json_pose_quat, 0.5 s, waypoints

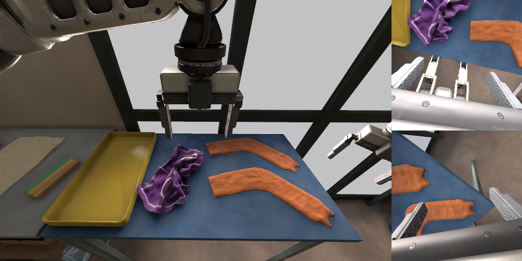R 381 -484 133, 4 14 -99, -66 -74 -13, 110. L 341 -6 304, 0 0 -100, 0 -100 0, 110. Base. Head 0 39. Camera 126 0 482, 78 0 -63, 0 -100 0
{"right": {"position": [0.381, -0.484, 0.133], "rotation": [0.071, -0.933, 0.353, 0.005], "gripper": 0.110}, "left": {"position": [0.341, -0.006, 0.304], "rotation": [0.000, 1.000, 0.000, 0.000], "gripper": 0.110}, "base": [0.000, 0.000, 0.000], "head": [0.001, 0.682]}

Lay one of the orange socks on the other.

{"right": {"position": [0.477, -0.402, 0.073], "rotation": [-0.016, -0.926, 0.374, -0.057]}, "head": [0.000, 0.681]}
